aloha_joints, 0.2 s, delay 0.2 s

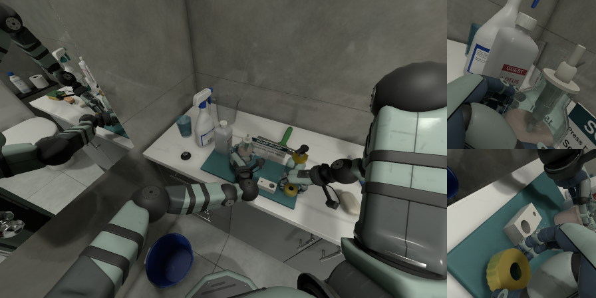R joints 133 19 -44 123 -57 -4 -88, 379 -329 41, 5 -6 -100, 62 78 -2, 42, tips 13 13 104, 20 68 105, 6 67 105, -8 34 52. L joints 72 -12 67 72 -19 79 -7, 563 -203 82, 69 -68 -25, -70 -71 0, 60, tips 15 -5 105, 18 -78 105, 4 -78 105, -10 -77 102. Torso joints 736. Base. Head -12 48. Camera 130 -19 607, 65 -14 -75, -21 -98 0
[1.263, -0.208, 1.175, 1.261, -0.329, 1.377, -0.120, 0.74, 0.015, -0.005, 0.105, 0.018, -0.078, 0.105, 0.004, -0.078, 0.105, -0.010, -0.077, 0.102, 2.317, 0.328, -0.761, 2.152, -0.990, -0.078, -1.541, 0.52, 0.013, 0.013, 0.104, 0.020, 0.068, 0.105, 0.006, 0.067, 0.105, -0.008, 0.034, 0.052, 0.736, 0.000, 0.000, 0.000, -0.208, 0.839]

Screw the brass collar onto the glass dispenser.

[1.256, -0.210, 1.180, 1.254, -0.325, 1.370, -0.120, 0.56, 0.017, -0.051, 0.090, 0.017, -0.049, 0.101, 0.004, -0.063, 0.103, -0.010, -0.071, 0.102, 2.523, 0.128, -0.788, 2.202, -1.010, -0.209, -1.356, 0.34, 0.014, 0.029, 0.101, 0.019, 0.058, 0.104, 0.005, 0.058, 0.103, -0.008, 0.034, 0.049, 0.735, 0.000, 0.000, 0.000, -0.208, 0.838]
